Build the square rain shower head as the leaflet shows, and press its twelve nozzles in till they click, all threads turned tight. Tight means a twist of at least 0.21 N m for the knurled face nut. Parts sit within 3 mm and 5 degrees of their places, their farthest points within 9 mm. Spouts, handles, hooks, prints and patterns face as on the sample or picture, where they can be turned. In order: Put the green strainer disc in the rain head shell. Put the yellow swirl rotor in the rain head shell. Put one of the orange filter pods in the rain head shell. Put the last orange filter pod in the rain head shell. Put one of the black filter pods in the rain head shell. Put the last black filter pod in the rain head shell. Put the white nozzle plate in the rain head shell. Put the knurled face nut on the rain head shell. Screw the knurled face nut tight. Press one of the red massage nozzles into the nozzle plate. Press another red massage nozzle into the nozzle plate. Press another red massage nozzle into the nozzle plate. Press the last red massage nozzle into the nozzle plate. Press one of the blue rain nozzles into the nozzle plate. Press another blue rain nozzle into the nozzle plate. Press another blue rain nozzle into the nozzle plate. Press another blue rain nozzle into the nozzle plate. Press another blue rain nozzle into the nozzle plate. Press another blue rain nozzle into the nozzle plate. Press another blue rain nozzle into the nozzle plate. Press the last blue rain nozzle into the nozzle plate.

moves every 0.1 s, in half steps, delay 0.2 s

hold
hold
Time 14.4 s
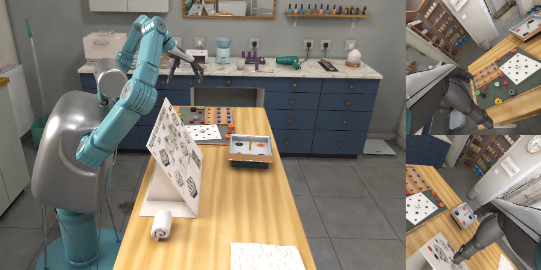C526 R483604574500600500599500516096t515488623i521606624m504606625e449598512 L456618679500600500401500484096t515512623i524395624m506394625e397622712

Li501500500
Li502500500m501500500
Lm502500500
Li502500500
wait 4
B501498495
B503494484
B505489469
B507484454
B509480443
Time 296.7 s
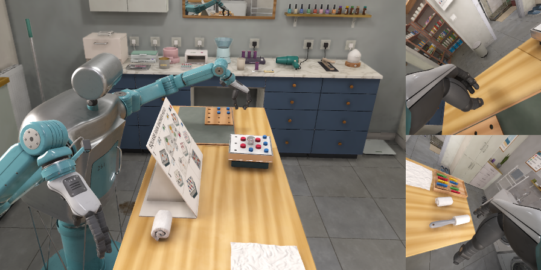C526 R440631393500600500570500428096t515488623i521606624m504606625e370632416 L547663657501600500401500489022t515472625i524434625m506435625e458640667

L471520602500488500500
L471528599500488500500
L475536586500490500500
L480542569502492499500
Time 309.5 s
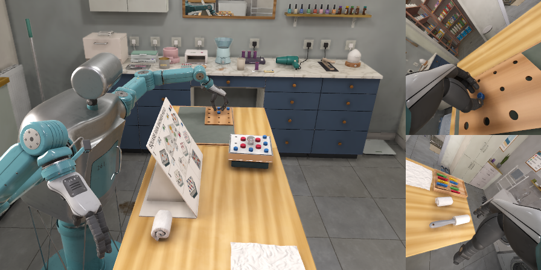C526 R440631393500600500570500428096t515488623i521606624m504606625e370632416 L524681693500600500403500475023t515472624i524434625m507434625e429638681

Lt500497500i500503500m500504500
L500502500t500497500i500504500m500504500
Lm500504500
Lt500502500i500504500m499500500
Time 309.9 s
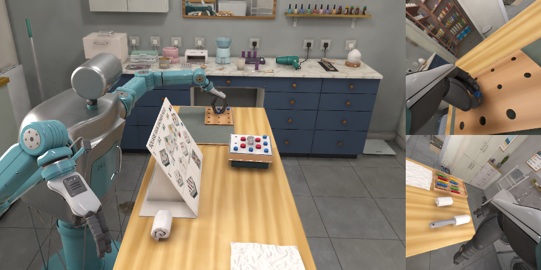C526 R440631393500600500570500428096t515488623i521606624m504606625e370632416 L524684693500600500403500475016t515468624i524437625m507438625e428638681

Li500504500m500499500
Lt500499500i500499500m500501500
L500494500t500494499i499501499m500504499
L500486500t500493499
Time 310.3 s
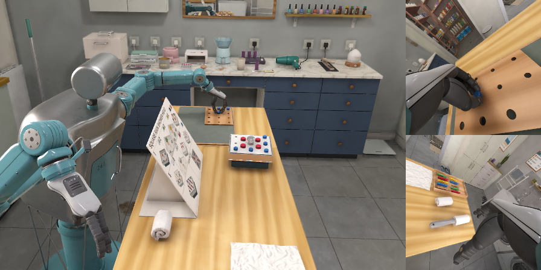C526 R440631393500600500570500428096t515488623i521606624m504606625e370632416 L524684693500600500403500475014t515469624i524441625m506439625e428638681

L500472500t500495499
L501456497502502499500t500495499
L504442484t500494498i500502499
L510434465500502500500
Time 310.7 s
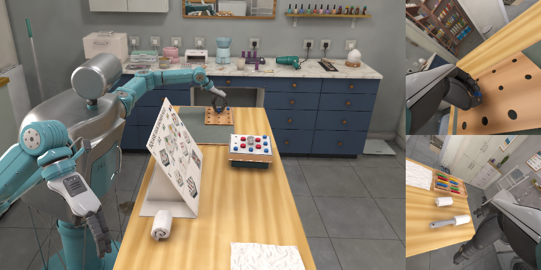C526 R440631393500600500570500428096t515488623i521606624m504606625e370632416 L524681693500600500403500475012t515467624i523440625m506440625e429638681

L517440437500504500500i500503499m500504498
L524452413500506500500
L528464399500508500500
L530474395500508500500t500493499i499502500
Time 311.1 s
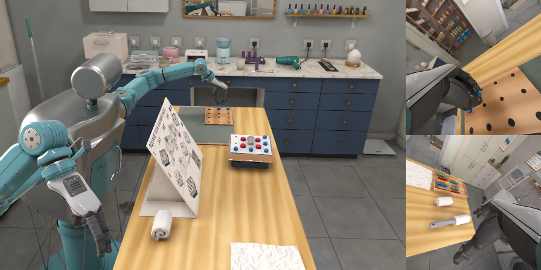C526 R440631393500600500570500428096t515488623i521606624m504606625e370632416 L526668686500600500403500477011t515467624i524441624m506440625e432638680

L529482394498508501500t501492498i499503500
L529488394498508501500t501491497m499505498
L529488394500508500500t501490497i499504499
L529488394500508500500t500492498i500503499m500504499
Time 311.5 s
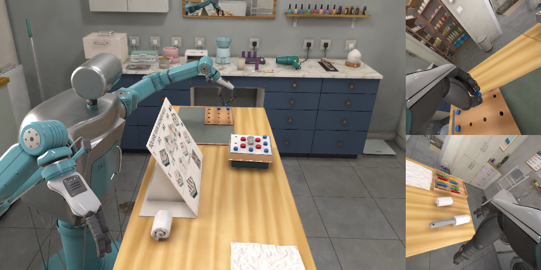C526 R440631393500600500570500428096t515488623i521606624m504606625e370632416 L532662664500600500402500482011t515467624i524441625m507440625e442639676

L529488394500508500500t500494499e562498463
L529488394500508500500e560494459
L529486394500508500500
L529488394500508500500i499502499
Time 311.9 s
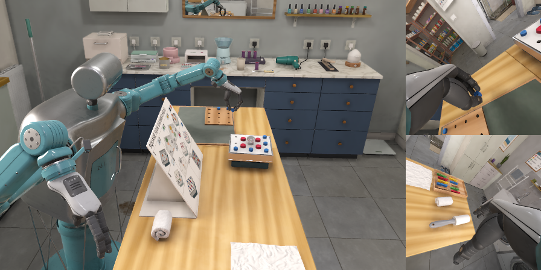C526 R440631393500600500570500428096t515488623i521606624m504606625e370632416 L538660641500600500401500488011t515467624i524441625m506440625e455640670

L529488394500508500500
L529488394500508500500
L529492394500508500500
L528498395499508498500
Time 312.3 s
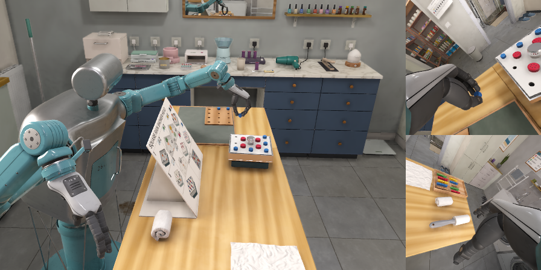C526 R440631393500600500570500428096t515488623i521606624m504606625e370632416 L545657619500600500400500494011t515467624i524441625m507441625e468639658

L525510407499506498500
L522522425500506500500
L512534456e513508474
L504540484e498512501
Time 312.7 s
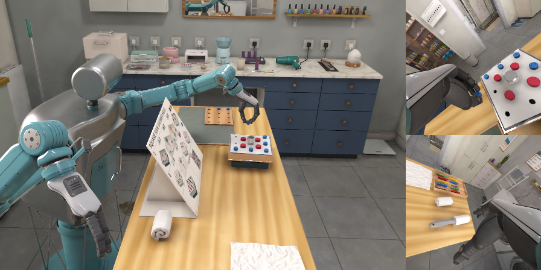C526 R440631393500600500570500428096t515488623i521606624m504606625e370632416 L551656597500600500400500499011t515467624i524441625m507441625e479639644

L499532498
L500520500
hold
hold
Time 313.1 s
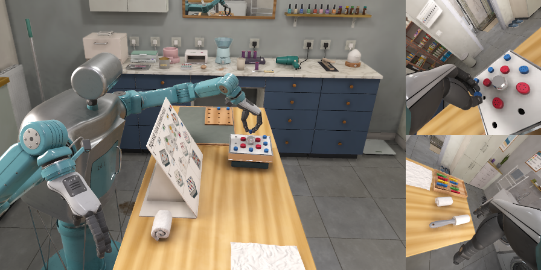C526 R440631393500600500570500428096t515488623i521606624m504606625e370632416 L552664591500600501400500501011t515467624i524441625m507441625e480641641

L499500503
hold
hold
L500510500t500491497
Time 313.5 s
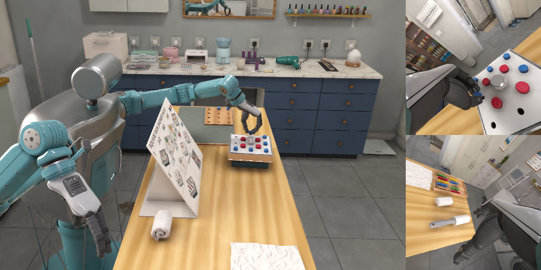C526 R440631393500600500570500428096t515488623i521606624m504606625e370632416 L552665591500600500400500501011t515467624i524441625m507441625e480641641

L502520499i500503499m499505498
L503522501t500490497i500504499m499506498
L501516502
L498510501
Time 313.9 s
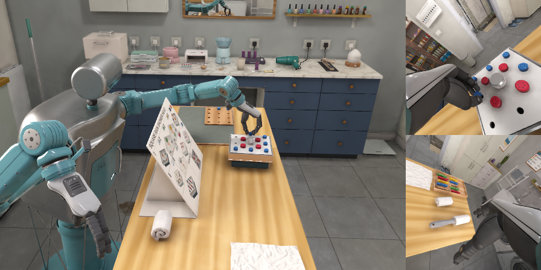C526 R440631393500600500570500428096t515488623i521606624m504606625e370632416 L552667591500600500400500501010t515466624i524441625m507440625e480642641

Lt500489497i499504499
Lt501487496i499505499m500507497
Lt501486496m500508497
hold
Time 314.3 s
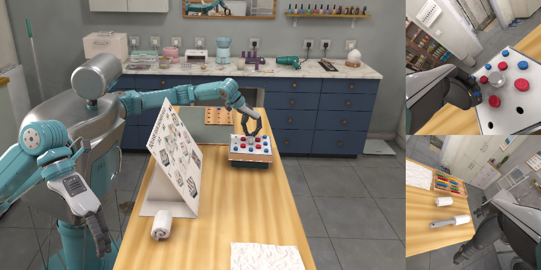C526 R440631393500600500570500428096t515488623i521606624m504606625e370632416 L552668591500600500400500501010t515466624i524442625m506441625e479643642

L500508500t502480493i498509497m500511495
L500510500t502477491i497510496m499513494
L500516500
L498524501t502476490i498510496
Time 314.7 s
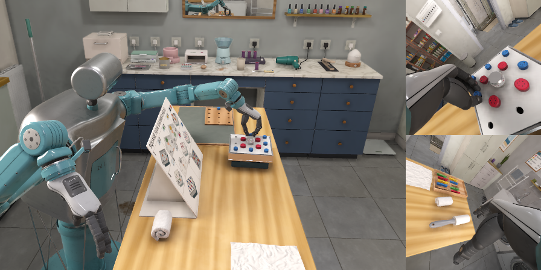C526 R440631393500600500570500428096t515488623i521606624m504606625e370632416 L552668591501600500400501501009t515465624i524442625m506441625e479643642

L499532503501508502500
L500540504501522502500
L501540506501526502500
hold
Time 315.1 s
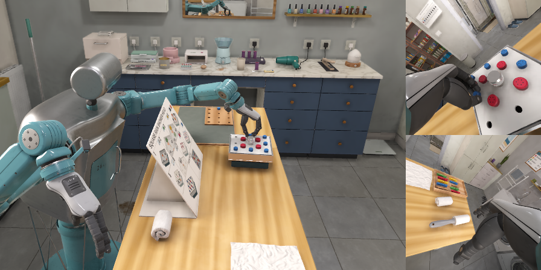C526 R439631393500600500570500428096t515488623i521606624m504606625e370632416 L552669591501600500400501503007t515465624i524443625m505441625e479644643

hold
hold
L502540503503512505500
L503540505503522505500t502476490i497510496
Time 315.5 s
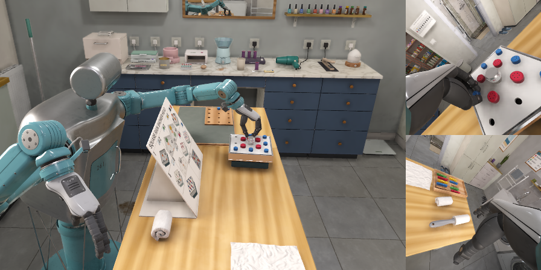C526 R439631393500600500570500428096t515488623i521606624m504606625e370632416 L552670591503600499401503514007t516464623i525443624m505442625e478645645

L503542505503516505500
L503540505503506505500
hold
hold
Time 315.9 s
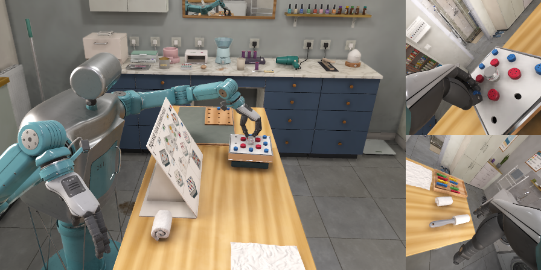C526 R439631393500600500570500428096t515488623i521606624m504606625e370632416 L552670592502600499403502524007t518464623i524442625m505441625e477645646

L501522502t500482493i498509497m500509496
L500508500t500494498i499503499m500503499
L500504500t500501500i500499500m500499500
L500502500501502502500t500501500
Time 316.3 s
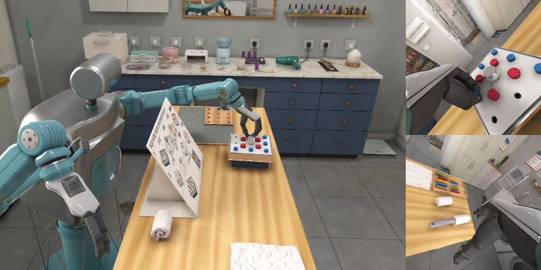C526 R439631393500600500570500428096t515488623i521606624m504606625e370632416 L552670591501600499403501525007t518464623i524442625m505441625e477645645

Lt500501500i500498500m500498500
L500500500500500500500t500502500i500498500m500498500
L500494500t500503500i500497500m500497500
L500484500
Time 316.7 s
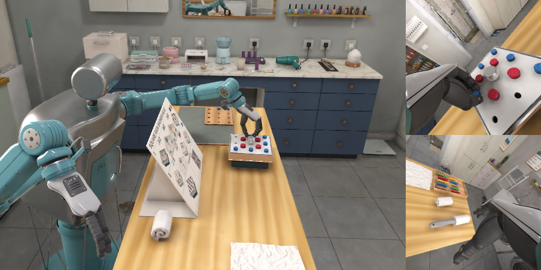C526 R440631393500600500570500428096t515488623i521606624m504606625e370632416 L552670592500600500403500525011t518466624i524440625m505439625e478645645

L500468500i500498500m500498500
L499456503t499502500i500498500m501498500
L497452523500494500500t498502500e499474503
L494454547500488500500t498503501i499498500e489476518
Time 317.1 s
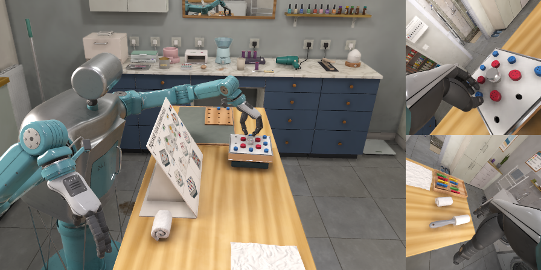C526 R440631393500600500570500428096t515488623i521606624m504606625e370632416 L552666592500600500403500525017t517469624i524437625m504437625e478643644

L491470577500480500500m501499500e479484535
L488490596500474500500e469498547
L489504605500472500500e462502554
L489508605500474500500
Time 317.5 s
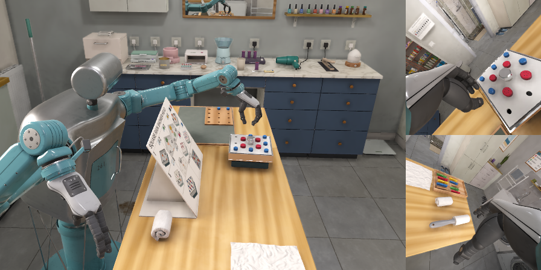C526 R440631393500600500570500428096t515488623i521606624m504606625e370632416 L551657601500600500401500517022t516472624i524435625m506435625e476639648

L486510605500474500500
L487512606501472502500
L489510605501472502500
L489510605500474500500
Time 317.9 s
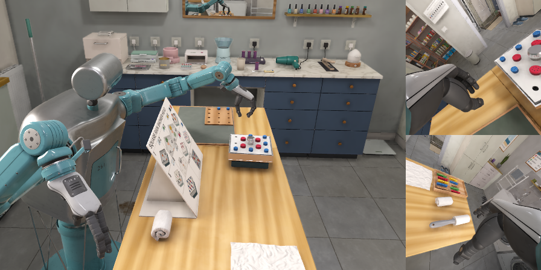C526 R440631393500600500570500428096t515488623i521606624m504606625e370632416 L548658623500600500400500497022t516472624i523434625m506434625e467640659

L487512606500474500500
L487512606500472500500
L488512604502472499500
L488510604503474501500
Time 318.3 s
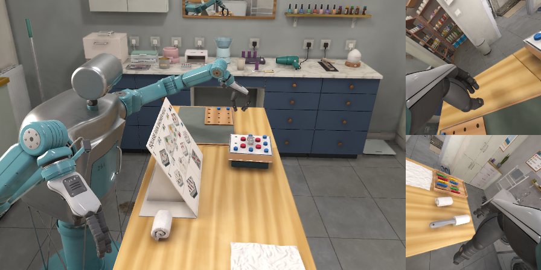C526 R440631393500600500570500428096t515488623i521606624m504606625e370632416 L545660646500600500403500477022t516472624i523434625m506434625e459641666

L488510604501474502500
L488512604500472500500
L488512604500472500500
L487512606502474499500
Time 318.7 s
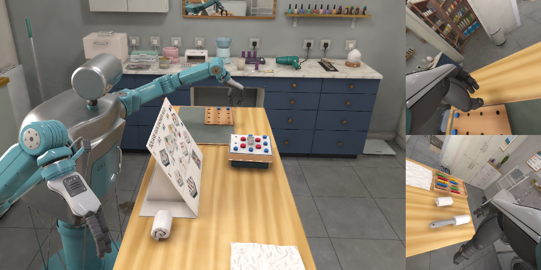C526 R440631393500600500570500428096t515488623i521606624m504606625e370632416 L542663668500600500409500458022t516472624i523434625m506434625e453641670

L488518604502474499500e494494506
L487526599502474499500e496492505
L489534587500478500500e497502499
L491542569500482500500e502508499
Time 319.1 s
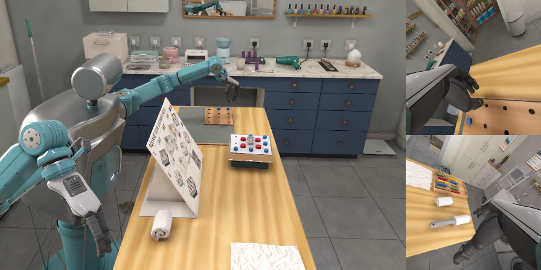C526 R440631393500600500570500428096t515488623i521606624m504606625e370632416 L540666691500600500419500441022t516472624i523434625m506434625e451640672

L496544546502488499500
L497540527502492499500
L498528513
L499516503
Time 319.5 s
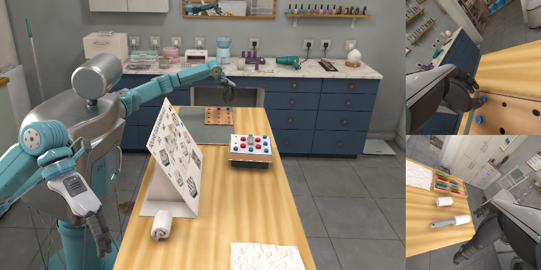C526 R440631393500600500570500428096t515488623i521606624m504606625e370632416 L538674706500600500428500431022t516472624i523434625m506434625e451641672

L500508500
hold
L502500499
hold
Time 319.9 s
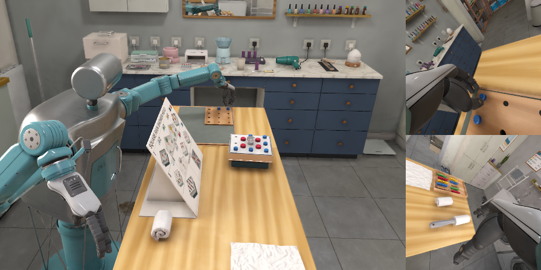C526 R440631393500600500570500428096t515488623i521606624m504606625e370632416 L538678707500600500429500430022t516472624i523434625m506434625e450642672

hold
L500508500
L501516497
L499522498
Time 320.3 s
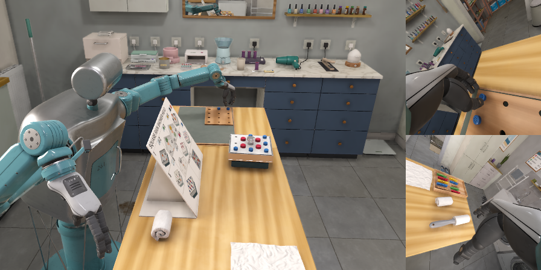C526 R440631393500600500570500428096t515488623i521606624m504606625e370632416 L538678707500600500429500430022t516472624i523434625m506434625e450642672

L500522500t500497500i500502500m500502500
L500520500t500494500i500504500m500504500
L500514500m500504500
L500508500t500495500i500504500m500505500
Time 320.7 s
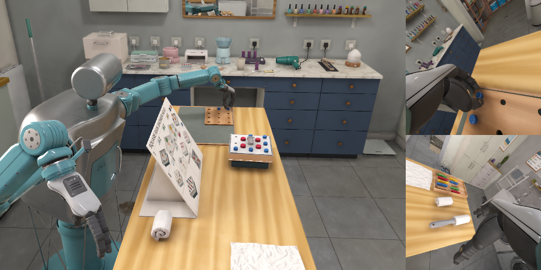C526 R440631393500600500570500428096t515488623i521606624m504606625e370632416 L538682707500600500429500430022t516472624i523435625m506435625e450643673

Lt499495500i500504500m500505500
Lt499501500i500504500m500499500
Li500502500
Lt500494498m500503499
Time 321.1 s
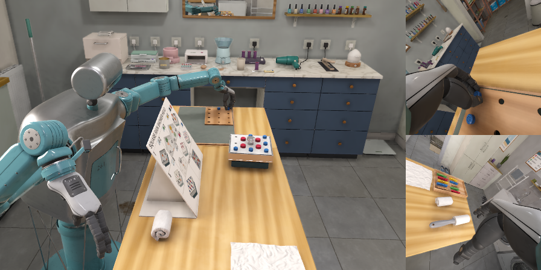C526 R440631393500600500570500428096t515488623i521606624m504606625e370632416 L538684707500600500429500430012t516467625i524439625m506439626e449643673

L500500500t501489497i500501499m500505498
L500494500t501492498i500500499m500504499
L500486500i500502499m500504499
L500472500t500493498i499503499
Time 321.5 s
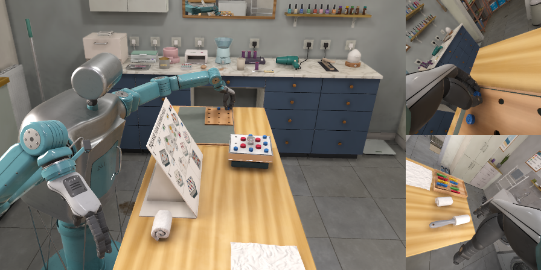C526 R440631393500600500570500428096t515488623i521606624m504606625e370632416 L538684707500600500429500430011t515466624i524440625m506439625e449643673

L501456497500502500500m500505498
L499442482500504500500
L500434463500508500500
L498440436500512500500
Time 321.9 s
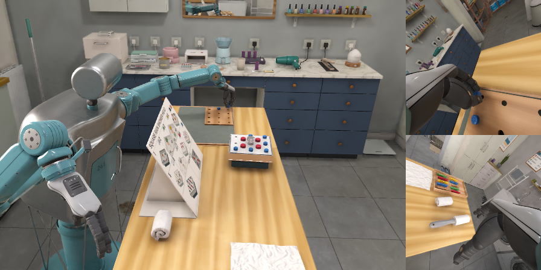C526 R440631393500600500570500428096t515488623i521606624m504606625e370632416 L538678707500600500429500430011t516465624i524440625m506439626e450642672

L498452411500518500500
L498468395500520500500t500492498
L498478391499520503500t501491497i500503499m500506498
L498486391499522503500t501490497i500504499
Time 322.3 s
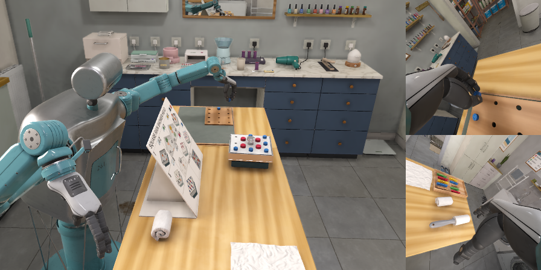C526 R440631393500600500570500428096t515488623i521606624m504606625e370632416 L538666694501600500423501437011t516465624i523440625m507439625e449640673

L498490391498522501500
L497490389498522501500t500490497i499504499m499507497e509496495
L498490388498522501500e516494491
L497490389500522500500t500492498i499503499m499506498
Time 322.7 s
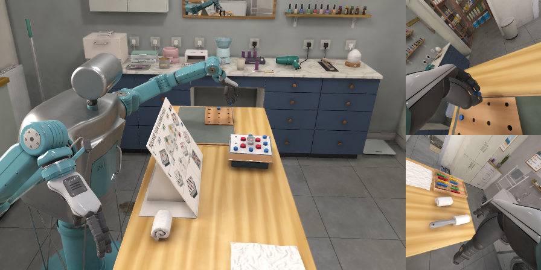C526 R440631393500600500570500428096t515488623i521606624m504606625e370632416 L537662671500600501414500449010t516465624i524440625m507439626e449641673

L498490391500520500500t499493498m500505498
L498490391498520501500
L499490390498522501500i500502499
L499490390498522501500
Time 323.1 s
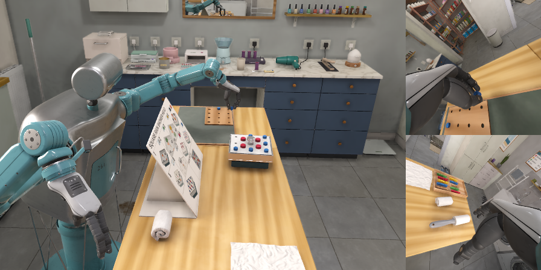C526 R440631393500600500570500428096t515488623i521606624m504606625e370632416 L537660647500600501407501463010t516465624i524440625m506439626e454640670

L498490391500522500500
L498490391500522500500
L498490391500522500500e543492457
L498490388498520501500
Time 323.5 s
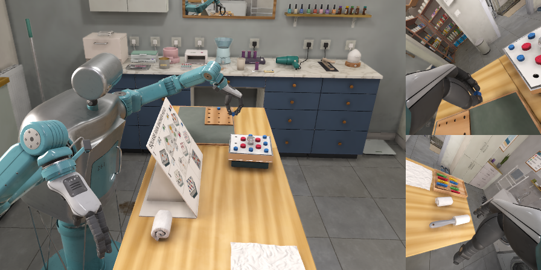C526 R440631393500600500570500428096t515488623i521606624m504606625e370632416 L536658624500600501402500479010t516465624i524440625m506439626e463640663

L497490389498520501500
L498494391500522500500
L499500393499522498500
L498510404499518498500
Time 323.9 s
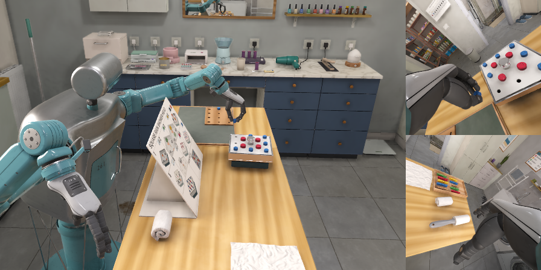C526 R440631393500600500570500428096t515488623i521606624m504606625e370632416 L536656600500600500400500494010t516465624i524440625m506439626e472639653

L498524423498514501500
L498536455498510501500e509510483
L500542484500504500500
L500530500
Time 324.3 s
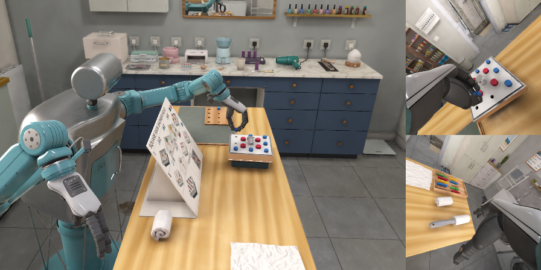C526 R440631393500600500570500428096t515488623i521606624m504606625e370632416 L535658580500600500400500508010t516465624i524440625m506439626e480640641

L501518502
L500508500
hold
hold
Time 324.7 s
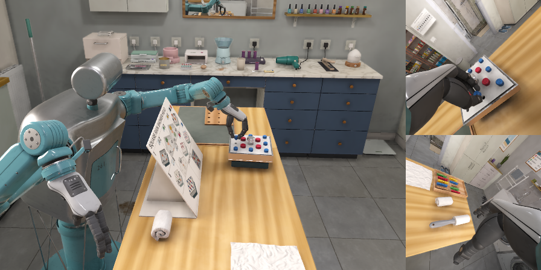C526 R440631393500600500570500428096t515488623i521606624m504606625e370632416 L535664578500600500400500509010t516465624i524440625m506439626e479642642

hold
L500510500t499491497i499503499m500506497
L500520500
L500522500t499490497
L500518500m499507497
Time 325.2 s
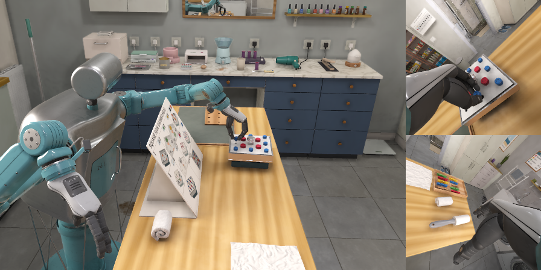C526 R440631393500600500570500428096t515488623i521606624m504606625e370632416 L535666578500600500400500509010t516465624i524440625m507439625e479642642

hold
Lt500489497i499504499
Lt500488496m500508497
Lt500486496i499505499
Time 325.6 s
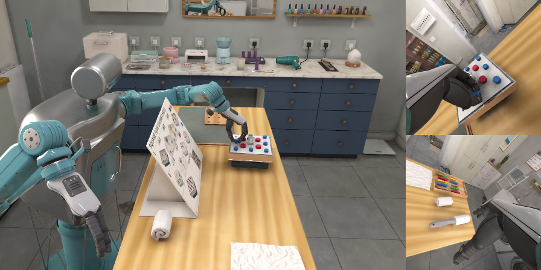C526 R440631393500600500570500428096t515488623i521606624m504606625e370632416 L535668578501600500400501509010t516465624i524440625m506440625e479644642

hold
L500508500t501480493i499508498m499511495
Lt501477491i498510497m499513494
L500514500t501476490i498511496
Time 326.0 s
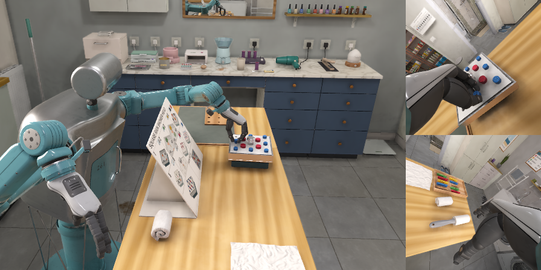C526 R440631393500600500570500428096t515488623i521606624m504606625e370632416 L535668578501600500400501509009t516465624i523441625m506440625e479644642

L501522502m500513494
L499530503501508502500
L499538505501524502500
L499540505501526502500t502475490m500512495
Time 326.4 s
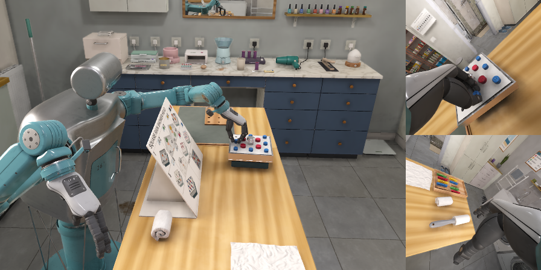C526 R439631393500600500570500428096t515488623i521606624m504606625e370632416 L535669578501600500401501510008t516464624i523441625m506440624e479644643

L500536504502514503500
hold
hold
L500536504
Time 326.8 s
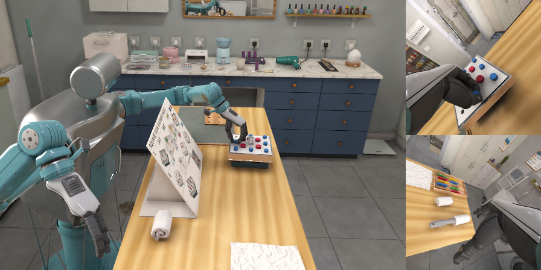C526 R439631393500600500570500428096t515488623i521606624m504606625e370632416 L535670578503600499403503523008t517464624i524441625m507441624e477645646

L500534504t501477491i498510496m499511496
L501518502t500480492i498508497m499510497
L500504500503500505500t500482493m499509497
L500500500t500483494i499507498m500508497
L500498500t500484494m500508497
L500496500i499507498
